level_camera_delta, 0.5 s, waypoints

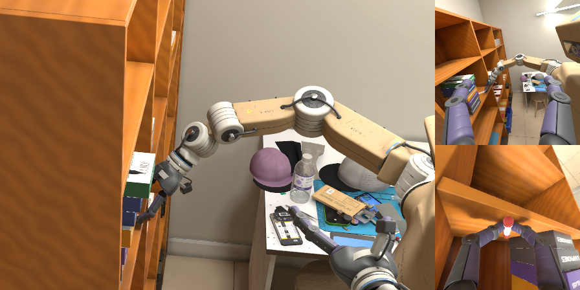R -102 1050 1318, -61 72 -33, 47 0 -88, 9, tips 0 -12 146, 0 13 146. L 249 661 856, -11 7 99, 99 13 10, 126, tips 0 75 146, 0 -74 147. Camera 1066, 5 54 84, 100 -9 0

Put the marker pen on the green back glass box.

R536457489500504500491t500523487i500465479 L500500500500500500500
